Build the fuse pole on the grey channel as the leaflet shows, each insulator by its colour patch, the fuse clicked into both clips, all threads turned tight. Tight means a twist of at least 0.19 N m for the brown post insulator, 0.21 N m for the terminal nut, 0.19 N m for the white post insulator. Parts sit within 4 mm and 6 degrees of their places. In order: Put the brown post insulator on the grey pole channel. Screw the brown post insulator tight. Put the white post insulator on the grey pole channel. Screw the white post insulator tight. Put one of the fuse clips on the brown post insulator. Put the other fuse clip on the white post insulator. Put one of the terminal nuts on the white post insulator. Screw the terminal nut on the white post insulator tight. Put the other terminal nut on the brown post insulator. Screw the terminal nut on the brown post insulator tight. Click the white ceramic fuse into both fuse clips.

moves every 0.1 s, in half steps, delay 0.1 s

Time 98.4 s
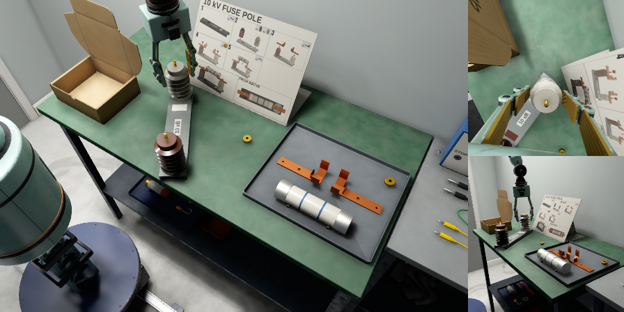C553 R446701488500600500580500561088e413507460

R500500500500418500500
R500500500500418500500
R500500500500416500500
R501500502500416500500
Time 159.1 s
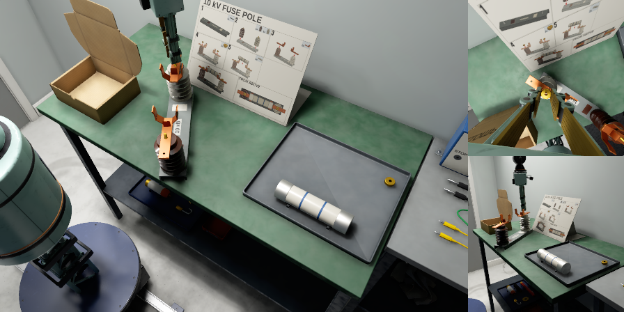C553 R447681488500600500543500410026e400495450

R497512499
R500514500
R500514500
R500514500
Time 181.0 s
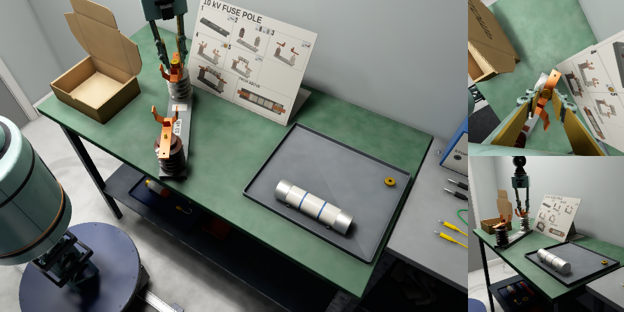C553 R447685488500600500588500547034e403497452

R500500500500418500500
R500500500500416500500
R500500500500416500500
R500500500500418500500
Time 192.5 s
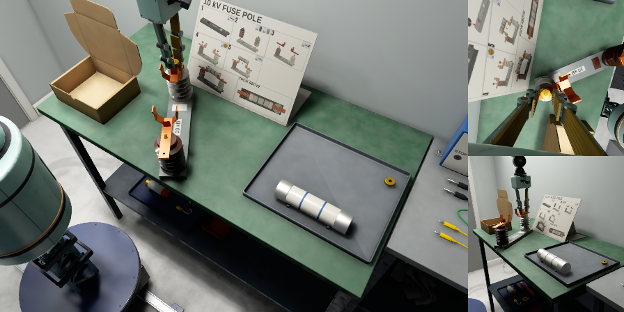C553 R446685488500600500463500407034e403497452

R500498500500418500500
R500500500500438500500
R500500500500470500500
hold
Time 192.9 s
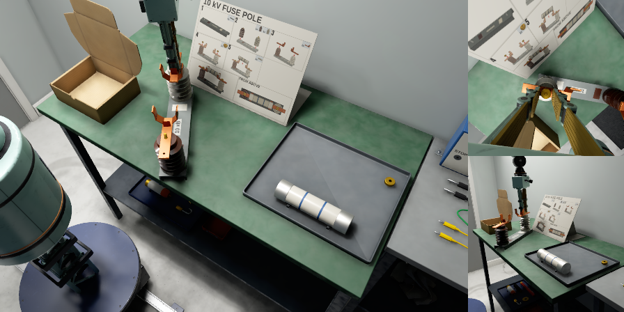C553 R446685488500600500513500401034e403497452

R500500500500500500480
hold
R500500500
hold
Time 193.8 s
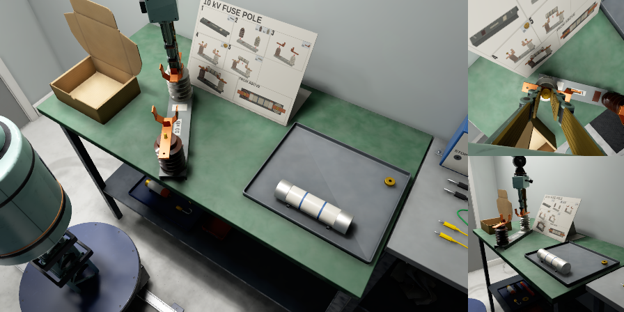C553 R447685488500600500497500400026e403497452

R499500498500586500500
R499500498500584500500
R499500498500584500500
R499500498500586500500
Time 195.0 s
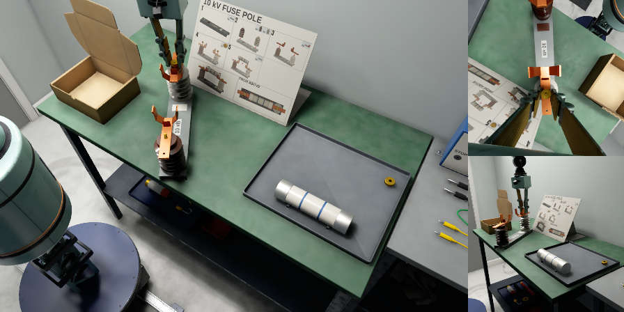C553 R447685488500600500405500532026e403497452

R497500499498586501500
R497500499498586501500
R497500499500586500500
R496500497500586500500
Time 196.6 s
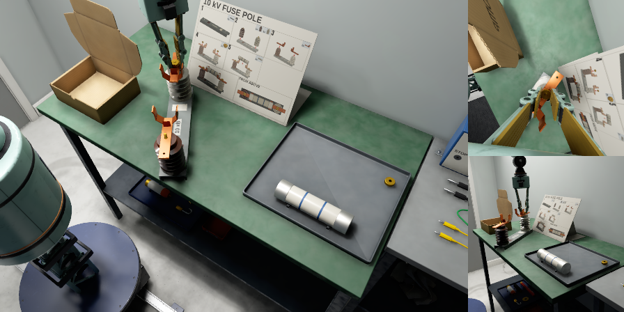C553 R447686488500600500595500532025e403497453

R499500498500586500500
R499500498500570500500
R497500499500536500500
hold
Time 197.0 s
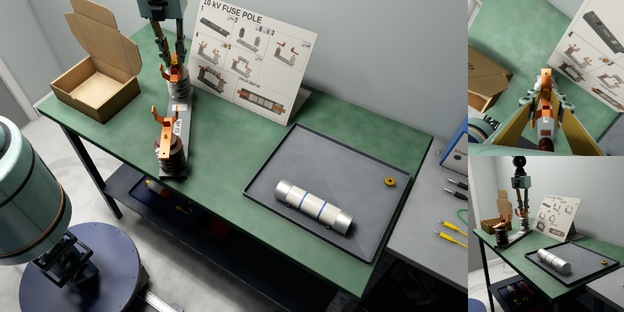C553 R447685488500600500598500480027e403497452

R498500501500502500500
hold
hold
R500500500500526500500
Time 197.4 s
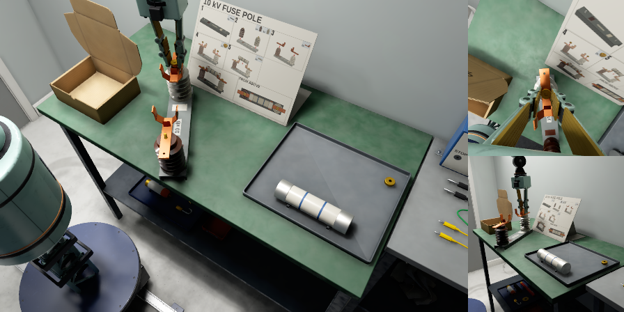C553 R447686488501600500598499479027e403497452

R500500500500552500500
R498500501501564502500
R497500499500560500500
R497500499500538500500
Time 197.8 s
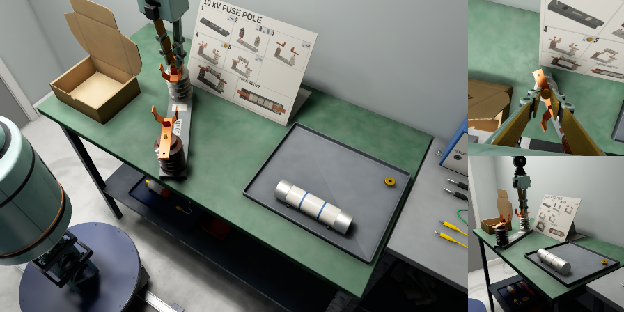C553 R447686488500600500581500442026e403497452

hold
hold
R500500500501504502510
hold
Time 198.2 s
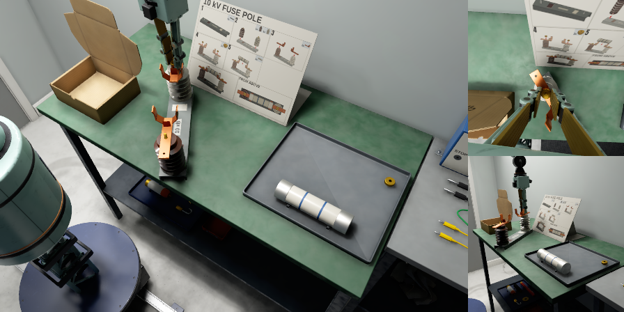C553 R447686488500600500578500437025e403497452

R500500500500502500500
hold
hold
R500500500
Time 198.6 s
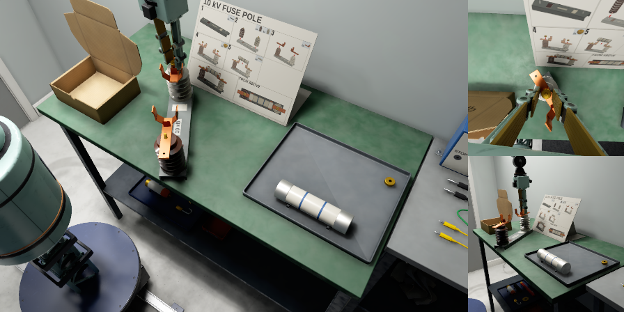C553 R446686488500600500577500437036e403497452

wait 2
R500468500
R507434496500498500500
R531416482503492496500
R562430467504484496500
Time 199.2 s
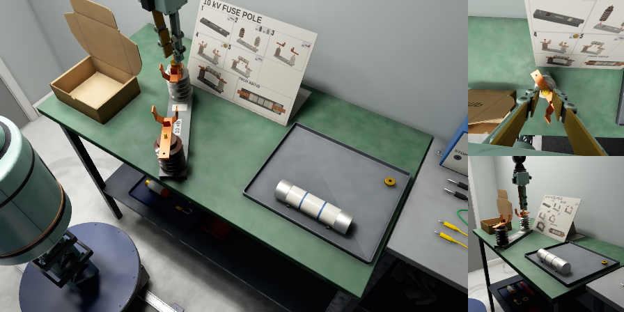C553 R449675487502600500579499438036e397491446

R586458453504478491500
R598482445506474486500
R604504444506472481500
R607514440505472478503
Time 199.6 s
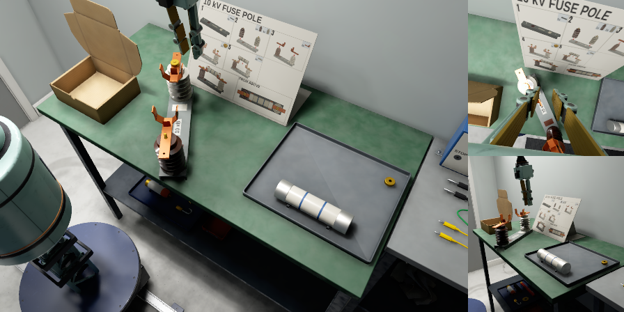C553 R467669476509599506588495453036e401490435

R605520441503472474500
R603524442500472473500
R603524442496472475500
R605526441495470476500
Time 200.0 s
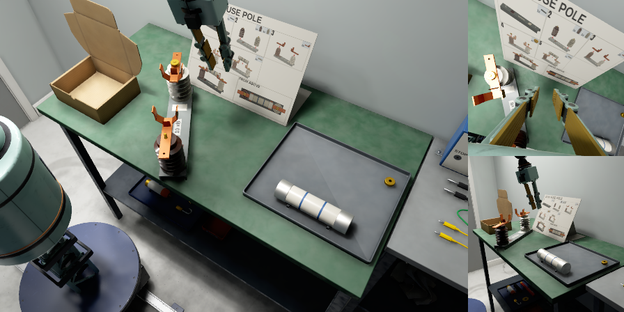C553 R488674464522597511594482472039e411493428

R605526441493470477500
R604526439489470479500
R603528438488470481500
R606528438485470483500
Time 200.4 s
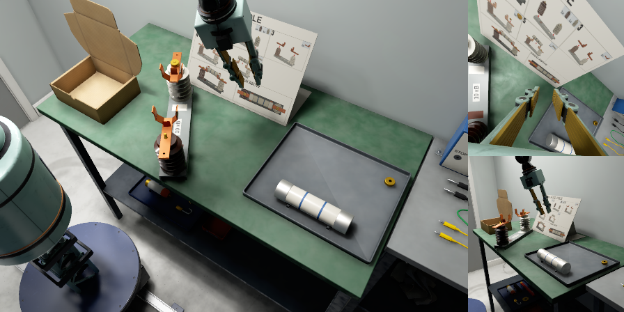C553 R509679453531594512595470495039e423500423

R605528437485470487500
R605526437484470490500
R606526434483470493500
R603528438481468498503
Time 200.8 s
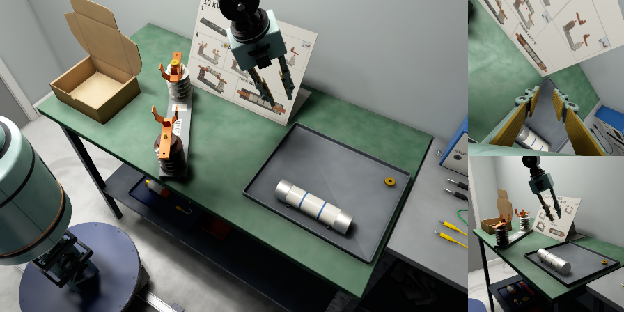C553 R530684440533594509592466520039e436508417

R602528440480466501500
R603528438482466504500
R602526440483466506500
R601528443485466510500
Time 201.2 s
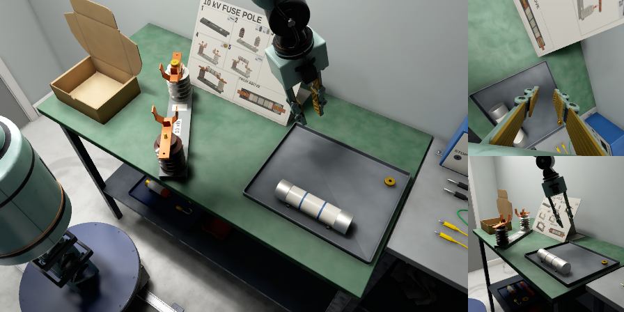C553 R551689428525597505585475546042e451521411

R598528445486466512500
R595526444488466513500
R594528446488466513500
R594528446491466513500
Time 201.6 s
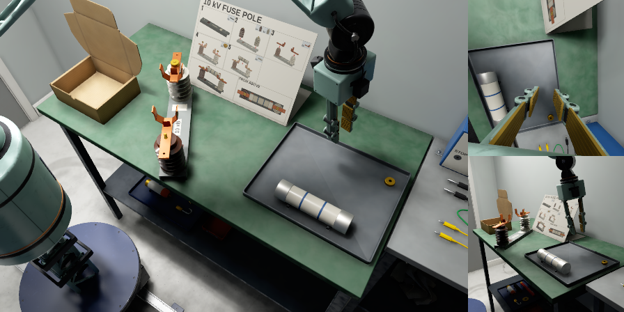C553 R571694416512599502573490568042e466540406

R591530450493466513500
R590530451496466511500
R584530454497468508500
R581534455498470505500
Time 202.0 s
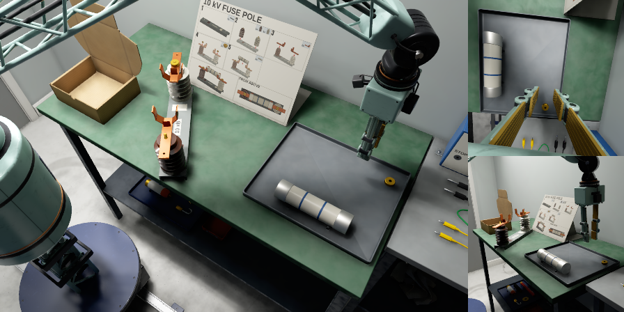C553 R589700406500600501555499584042e481566400

R575536458498470501500
R572542464499472498503
R554544473500480496500
R534544483499490494500
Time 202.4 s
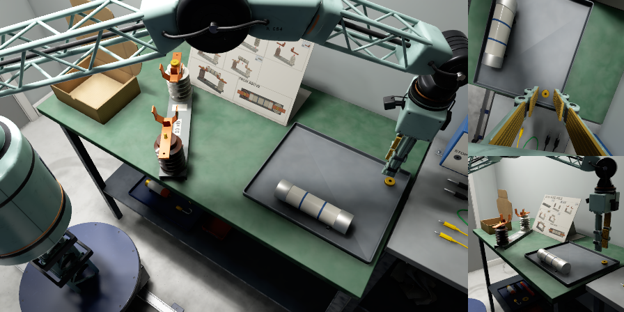C553 R602707398497600500538501593045e490593395

R515528495499496494500
hold
R502502504
hold
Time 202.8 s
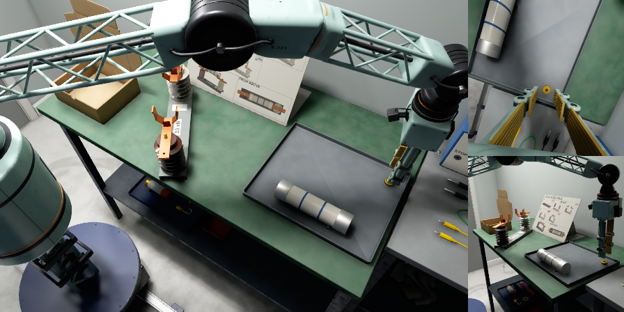C553 R604711397500600500536500593045e491595395

hold
hold
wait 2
R500502500
hold
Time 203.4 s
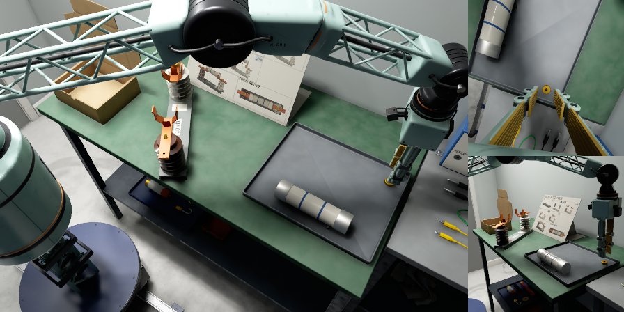C553 R604711397500600500536500593045e490594395

R501502502
hold
hold
hold
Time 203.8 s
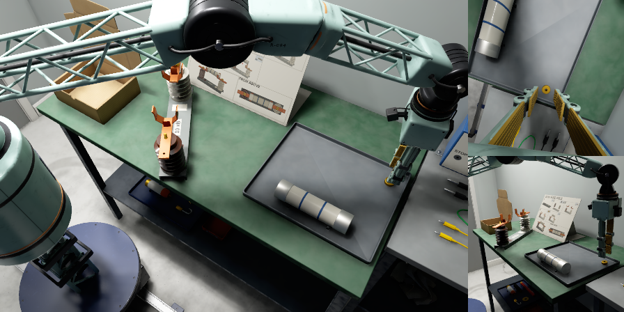C553 R604711397500600500536500593045e490595395

R499526498
R499552498
R500562500
R500546500
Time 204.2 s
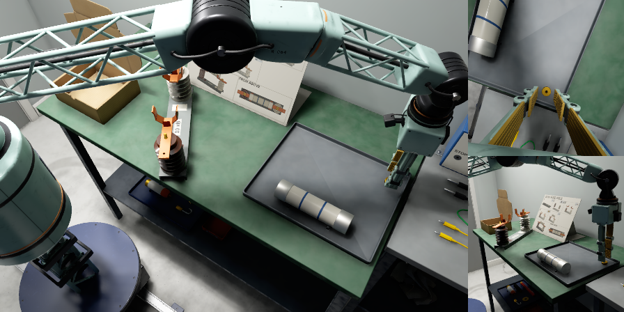C553 R604719397500600500536500593045e491600395

R500524500
hold
hold
hold
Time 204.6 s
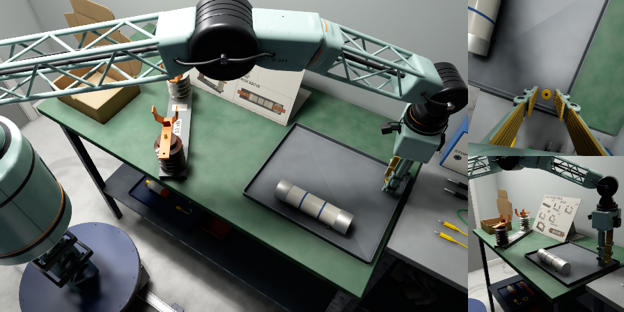C553 R604722397500600500536500593045e492601395

hold
R500500500500500500469
hold
hold
hold
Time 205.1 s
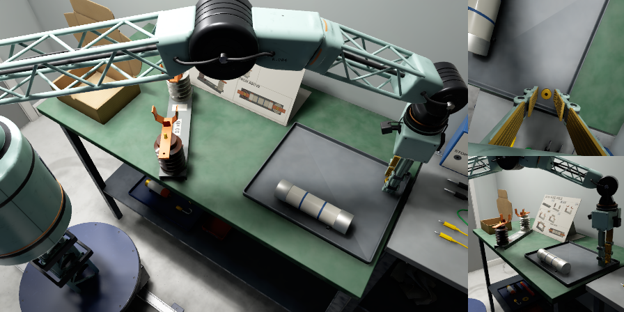C553 R604722397500600500536500593033e492601395

hold
hold
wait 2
R491472500500494500500
R479446502500488500500
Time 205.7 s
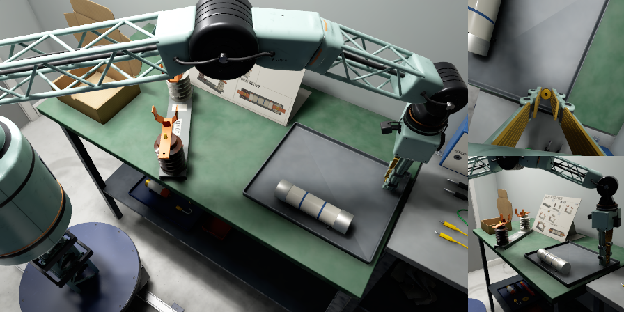C553 R604722397500600500536500593026e491599395

R458434505500478500500
R443452506499468498500
R432464507499462498500
R425464506500460496500
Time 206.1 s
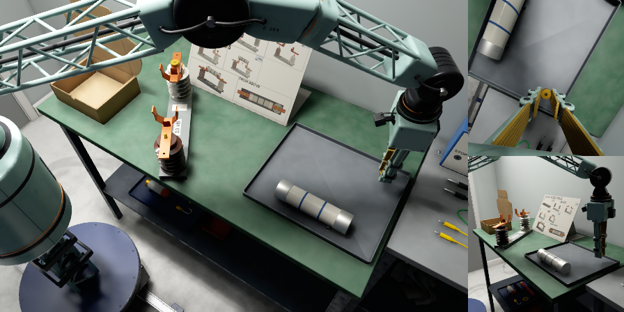C553 R595712398503600500518500598026e484574396

R423468507499458494500
R419472507497456490500
R412470508494452487500
R405470507493448486500
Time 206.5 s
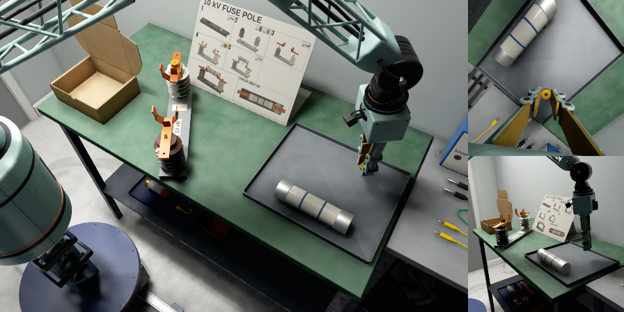C553 R579705400512599500486501599026e472548397

R397470509492444484500
R394472511490442485500
R389472511486442485500
R389472511485442487500
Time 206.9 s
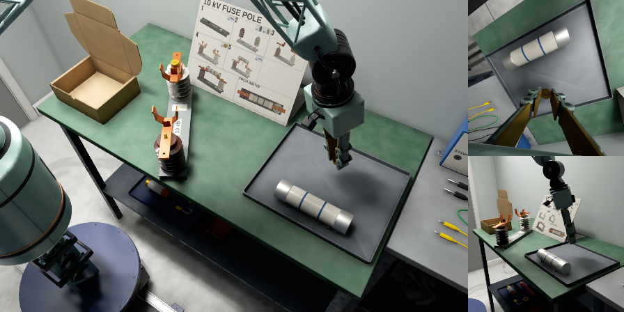C553 R557699402527596501449514585026e456526398

R389472511482440491500
R391474510481442494500
R392474511480442496500
R394474511479444499500
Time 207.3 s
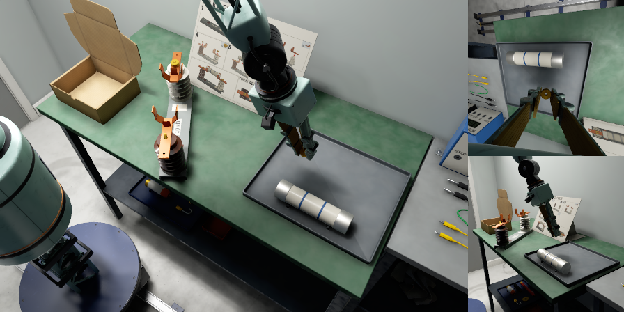C553 R534693405537593502421530554026e442511400

R400476510479446504500
R404478510480448505500
R407480511479450508500
R405482511481452512500
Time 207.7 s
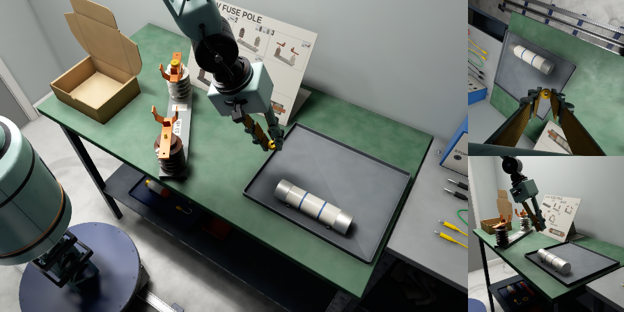C553 R513688406537593503408536515026e430501400

R405482511480450514500
R402482513481448516500
R397480513482446518500
R397480513485444519500
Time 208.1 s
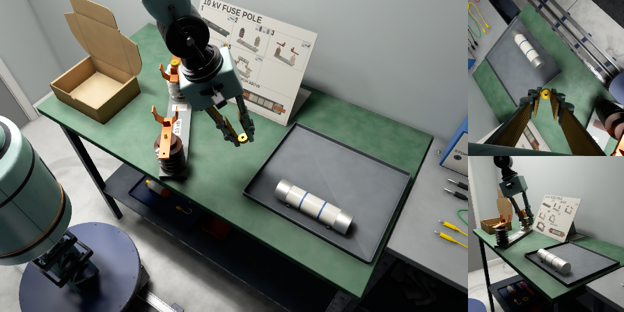C553 R494683408530595502408529476026e419494402

R393478513485440523500
R389476515486438525500
R398478511487440524500
R406486509492444524500
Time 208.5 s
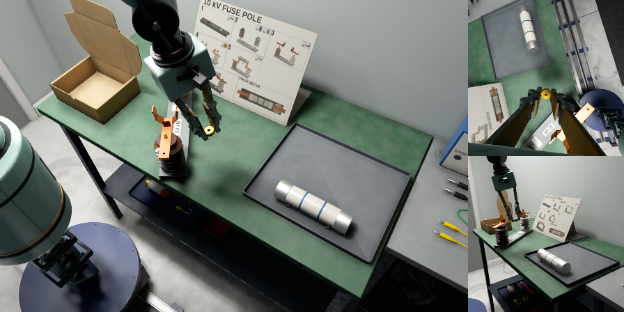C553 R471678411517599501424514437026e407487403

R411488509494446523500
R415494509495450521500
R426502508496456515500
R449516505498470510500
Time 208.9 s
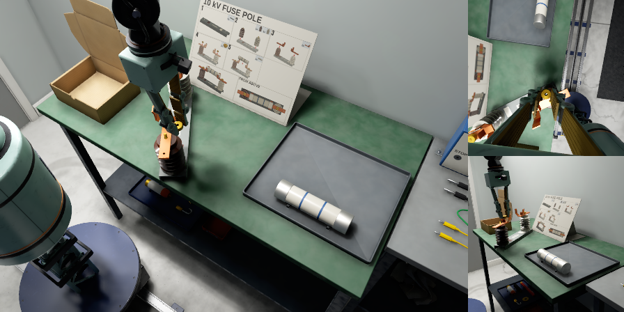C553 R453676413504600500452502412026e401484405

R475524504499482507500
R492518502
hold
hold
